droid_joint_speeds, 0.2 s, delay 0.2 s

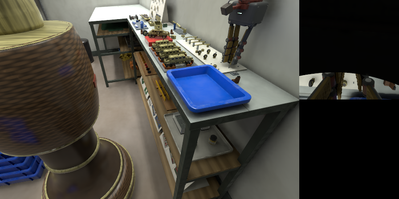R joints 5 32 48 52 0 48 -11, 718 -55 818, 0 0 -100, 12 -99 0, 20. Torso joints 223. Base. Camera 303 -500 1052, 16 77 -62, 97 -23 -4

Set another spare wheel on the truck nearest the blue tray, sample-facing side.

[0.00, 0.01, 0.00, -0.01, -0.01, -0.01, 0.01, 0.73, 0.000, 0.000, 0.000, 0.00]
